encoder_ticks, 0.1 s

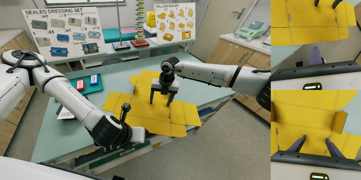R joints 89 11 -105 67 -85 76 -125, 535 -49 15, 0 0 -100, 3 -100 0, 90. L joints 88 30 -117 138 -140 65 -53, 317 30 10, 32 -32 -89, 2 -94 34, 0. Torso joints 328. Base. Camera 145 17 499, 69 15 -71, 21 -98 0
3063,2169,855,2815,1082,2911,623,90,3051,2392,715,3623,456,2785,1440,0,328,0,0,2048

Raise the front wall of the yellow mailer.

3044,2165,847,2802,1075,2893,617,90,3035,2396,703,3600,439,2766,1428,0,327,0,0,2048
